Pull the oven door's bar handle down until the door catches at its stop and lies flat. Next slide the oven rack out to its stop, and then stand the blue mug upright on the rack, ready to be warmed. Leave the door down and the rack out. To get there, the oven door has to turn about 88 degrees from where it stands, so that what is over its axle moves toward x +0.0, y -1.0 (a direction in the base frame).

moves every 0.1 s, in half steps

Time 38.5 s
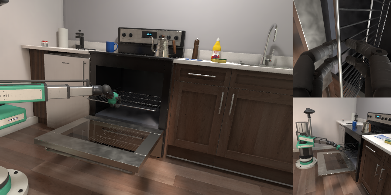C514 R451611618525561575520421558010t518488647i518514645m482514645r482490647e415573561

R473502418
R477504432i500489496m500489496
R483504449
R487504463
R492504477
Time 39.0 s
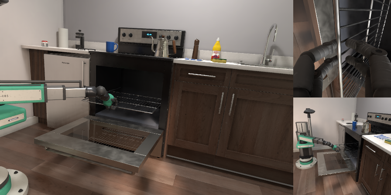C514 R446611604525561575520421558010t518488647i518514645m482514645r482490647e409573547

R495504488
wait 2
R496504491t500506497i500494498m500494498r500510495
R495504488t500499500i500499500m500499500r500499500
R493502480t500498500i500501500m500501500r500498500
R492504474t500497500i500503500m500503500r500497500
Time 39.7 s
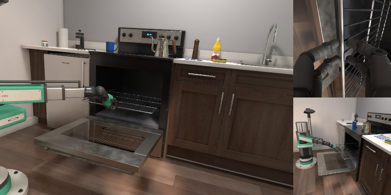C514 R445611601525562575520421558012t518487647i518515646m482515646r482488647e408573544

R488504465t500496500i500504500m500504500r500497500
R487502458t500491500i500509500m500509500r500489500
R486502460t500484499i500518500m500517500r500482499
R489502466t500484500m500517501r500482500
R495500481i500509501m500510501r500487500
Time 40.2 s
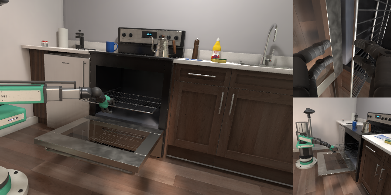C514 R442611591525562574520422559043t518471646i518531646m482530646r482473647e404573536

Rm500503500
Rr500498499
Rm500499500
hold
R500496500
R500490500
R500484500e500484500
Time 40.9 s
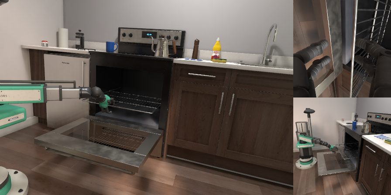C514 R442610591525562574520422559050t518467647i518533647m482533647r482467646e404572535

R500478500e500478500
R500472500e500472500
R500464500e500464500
R500458500e500460500
R500452500e498458499
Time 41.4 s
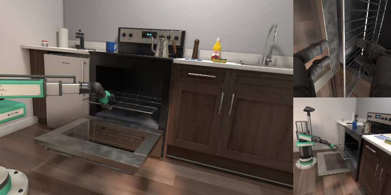C514 R442601591525562574520422559050t518467647i518533647m482533647r482467646e404563535

R500448500e498456496
R500446500e498456496
R500446500e498456496
R500446500e499456497
R500450500e498456499
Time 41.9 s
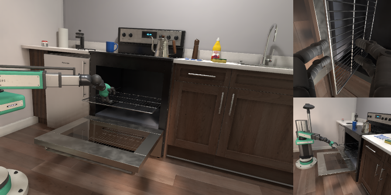C514 R442588591525561575520421557050t518467647i518533647m482533647r482467646e404551534

R500450500e500456500
R500450500e500456500
R500450500e500456500
R500450500e500456500
R500450500e500456500
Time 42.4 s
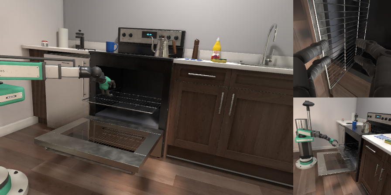C514 R442575591525561575520421558050t518467647i518533647m482533647r482467646e404538534

R500450500e500456500
R500450500e498456499
R500448500e498456499
R500452500e500456500
R500452500e500456500
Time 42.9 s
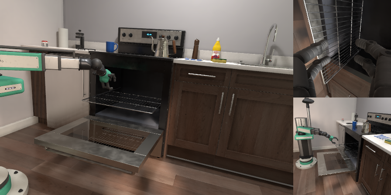C514 R442563591525561575520421558050t518467647i518533647m482533647r482467646e404526535

R500450500e498456499
R500448500e499456497
R500448500e499456497
R500448500e498456499
R500450500e498456499
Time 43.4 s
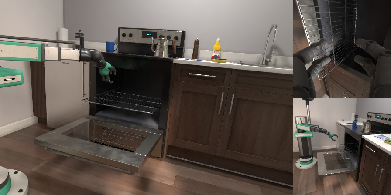C514 R442552591525561575520421557050t518467647i518533647m482533647r482467646e404513534

R500450500e500456500
R500450500e500456500
R500450500e500456500
R500450500e500456500
R500452500e500456500
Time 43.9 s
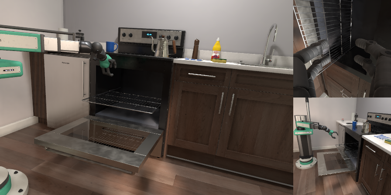C514 R442538591525561575520421558050t518467647i518533647m482533647r482467646e404501534

R500452500e500456500
R500448500e498456499
R500450500e498456499
R500450500e500456500
R500450500e500456500
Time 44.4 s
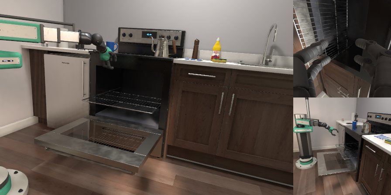C514 R442526591525561575520421558050t518467647i518533647m482533647r482467646e404488535

R500450500e500456500
R500452500e500456500
R500456500e501456503
R500464500e502458504
R500472500e501468503
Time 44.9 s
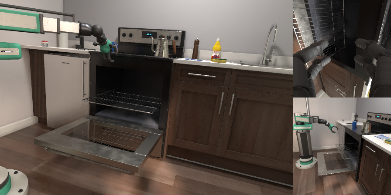C514 R442514591525562574520422559050t518467647i518533647m482533647r482467646e404476535

R500480500e500480500
R500488500e500488500
R500494500e500494500
hold
hold
R500498500
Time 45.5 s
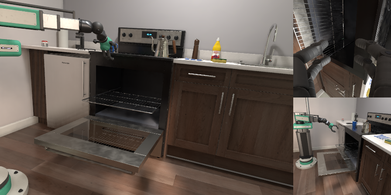C514 R442511591525562574520422559050t518467647i518533647m482533647r482467646e404473535

R500488500e500488500
R500472500e500472500
R499456502e500460500
R500446500e499456497
R500444500e499456495
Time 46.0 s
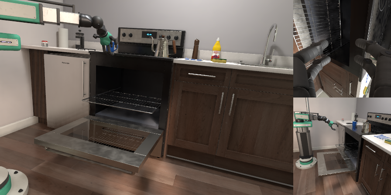C514 R442501591525561575520421558050t518467647i518533647m482533647r482467646e404465535

R500446500e499456497
R500448500e499456497
R500452500e500458500
R500462500e502456504
R500480500e502472504
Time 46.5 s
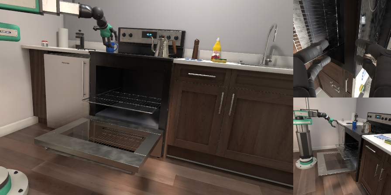C514 R442490591525562574520422559050t518467647i518533647m482533647r482467646e404452535

hold
hold
hold
hold
R490498513503508506500t500494500i500506500m500506500r500494500
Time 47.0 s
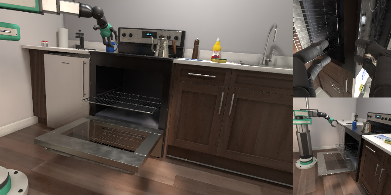C514 R442490591525562574521422559050t518467647i518533647m482533647r482467646e404451535

R481496526506516513500t500486500i500514500m500514500r500486500
R474496533509522517500t500479500i500522500m500522500r500478501
R472496537510526519500t500475500i500526500m500526500r500474501
R470496540511526520500t500473499i500527499m500527499r500473499
R470496540511526520500t500481500i500521499m500521499r500479499
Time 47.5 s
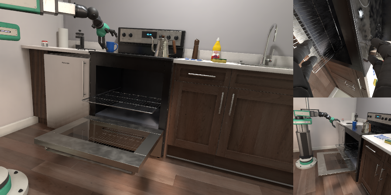C514 R434489601531561573546423544118t518432647i518566647m482566647r482434647e395451543

R470496540511526520500i500512499r500488499
R468496539511526520500t500496500
R470496540511526520500t500499499
R470496540513526521500
R469496542513526521500
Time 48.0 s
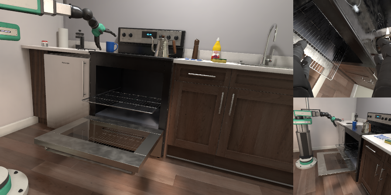C514 R427488611537559572567430524126t519426646i518574647m482574646r482426647e384451552

R469496542514526520500
R469494542514526520500
R469496542514526520500
R470496545514526520500
R468496548514526520500
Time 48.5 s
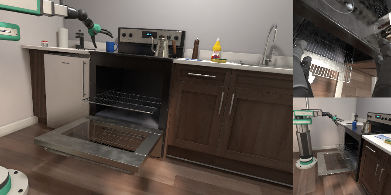C514 R418487624544557569583444493126t519426646i518574647m482574646r482426647e374451563

R467494550517526519500
R468494551517526519500
R468496556517526519500
R465496561517526519500
R464494567517526519500
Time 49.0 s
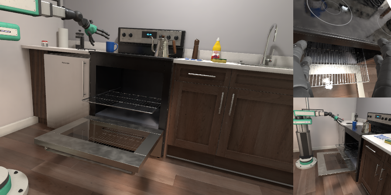C514 R409485640551555566586462465126t519426646i518574647m482574646r482426647e363451578

R463494573518526517500
R462496582518526517500
R462496591516526516500
R463494596515526513500
R463494596516524512500
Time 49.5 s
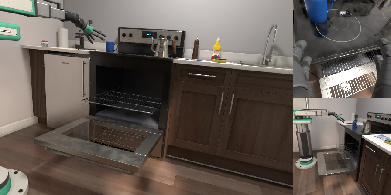C514 R399484664559553561578481440126t519426646i518574647m482574646r482426647e352451602

R465494597515520511500
R467496598513518510500
R467496598513518510500
R468496597513518510500
R470496589512516507500
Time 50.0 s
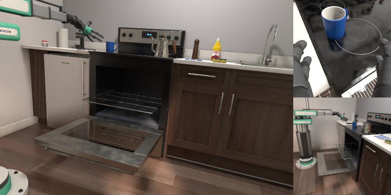C514 R390483690565551556567496426126t519426646i518574647m482574646r482426647e342451630

R474496577510514506500
R483496546
R494498515502502501500
hold
hold
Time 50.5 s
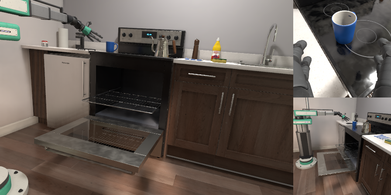C514 R387482699567550555563500422126t519426646i518574647m482574646r482426647e338451641

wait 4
R503500499
hold
R500500500
hold
R514506508498500503500t500506500i500491500m500494500r500505500
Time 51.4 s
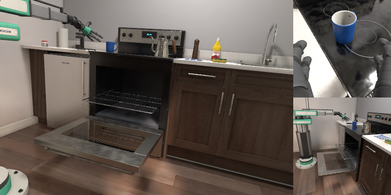C514 R387482698567550555563500422126t519426646i518574647m482574646r482426647e338451641

R538518522493500508500i500490500
R558530536489500512500t500506500i500496500m500495500r500505500
R571534545487500515500t500504500i500497499m500495500r500504499
R573534549488500516500r500504500
R570532551488500516500t500502500i500498500r500503500
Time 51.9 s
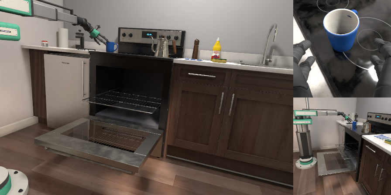C514 R401489707562561550563500422115t518434646i518565647m482566647r482434647e356451654

R560526548489500515500t500502501i500495501m500495501r500505501
R549520539491500511500t500501500i500501500m500499500r500501500
R533514526493500508500t500503501i500494501m500494501r500506501
Rt500500499i500502500m500502500r500499500
R502500501t500499500
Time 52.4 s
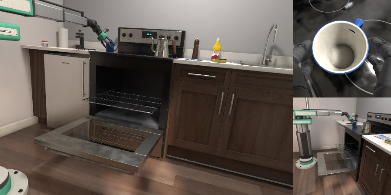C514 R414495717555571545563500422107t518437647i518561647m482561647r482439647e370451667

Rm500503499r500497499
hold
hold
Rt500506500i500497500m500497500r500504500
Rm500495500r500505500
Ri500496500m500495500r500505500
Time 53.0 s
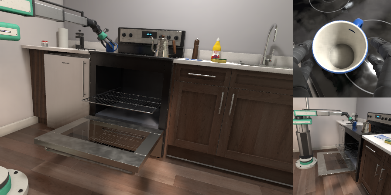C514 R414495717555571545563500422104t518441647i518561647m482559647r482440646e370451666

Rt500502500i500496500m500495500r500505500
Rm500495500r500505500
Rt500502500i500496500m500495500r500505500
Rt500502500i500496500m500495500r500505500
Rt500503500m500495500r500506500
Rt500503500i500496500m500495500r500506500
Rt500504500i500496500m500495500r500506500
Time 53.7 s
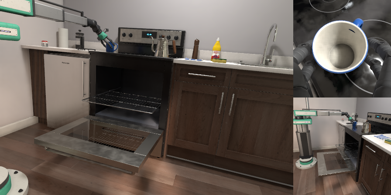C514 R414495717555571545563500422094t518445647i518554647m482551646r482450646e370451666

Rt500504500i500496500m500495500r500506500
Rt500504500i500496500m500495500r500506500
Rt500504500i500496500m500495500r500505500
Rt500504500i500496500m500495500r500505500
Rt500504500i500496500m500495500r500500501
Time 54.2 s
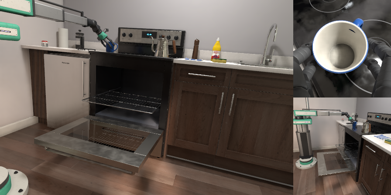C514 R414495717555571545563500422082t518451647i518549647m482544646r482456646e370451666

Rt500504500i500496500m500495500r500499500
Rt500504500i500496500m500495500r500499500
Rt500504500i500496500m500500501
Rt500499500i500495500
Ri500495500
Ri500495500
Rt500506500i500493499m500493499r500508500
Rt500516498i500480496m500479496r500522497
Rt500525496i500467492m500467492r500534493
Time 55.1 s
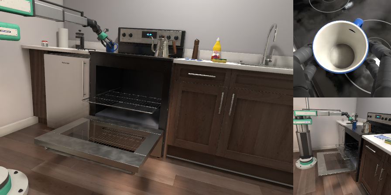C514 R414495717555571545563500422070t518455647i518541647m482540647r482457647e370451666

R500498500501500498500t500525496i500465491m500465491r500535492
R498486499506500494500i500465491
R497474494510500487500
R496462475515498481500
R499454453516498479500
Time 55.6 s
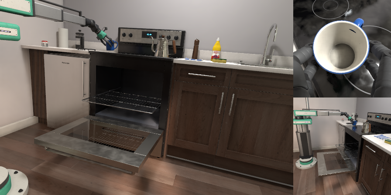C514 R414490715560562550563500423068t519457646i518540646m482540647r482459646e366451661

R506466425512496486500
R512484403507494492500
R516494392502492497500
R513498392500492500500
R515500393499494502500
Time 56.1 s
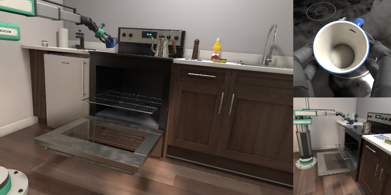C514 R416485690561555557568500427068t519457646i518540646m482540647r482459646e367451633

R514502395499494502500
R514504395497494501500
R515506393497494501500
R515510393495494504500
R514516395494494506500
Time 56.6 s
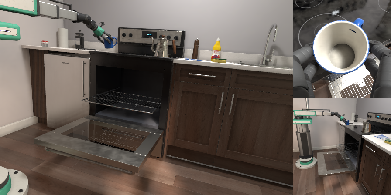C514 R420487660556558559572500431068t519457646i518540646m482540647r482459646e371451604

R514526402490494510500
R514534411483494513500
R511536428481496517500
R508532449482498515500
R503518474488498509500
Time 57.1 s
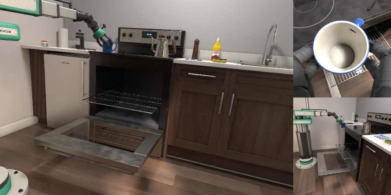C514 R423495639546572553575500434068t519457646i518540646m482540647r482459646e378451588

R501506491
hold
hold
hold
R500502500e499506497
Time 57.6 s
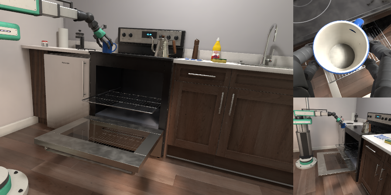C514 R423496638544574551576500435068t519457646i518540646m482540647r482459646e379451587

R500508500e499512497
R500516500e499518497
R500522500e499526497
R500528500e499532497
R500534500e498536499
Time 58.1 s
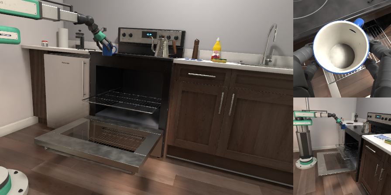C514 R423501638544573551576500435068t519457646i518540646m482540647r482459646e379456587

R498540499e500540500
R498546499e502542501
R500552500e503544502
R500552500e503544502
R498552499e502544501
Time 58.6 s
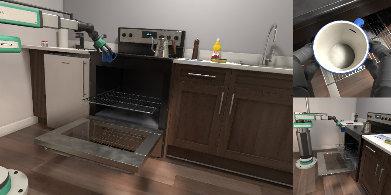C514 R423515638544574551576500435068t519457646i518540646m482540647r482459646e380468588

R499552497e502544501
R500548500e500544500
R500550500e500544500
R498548499e500544500
R500548500e501544498
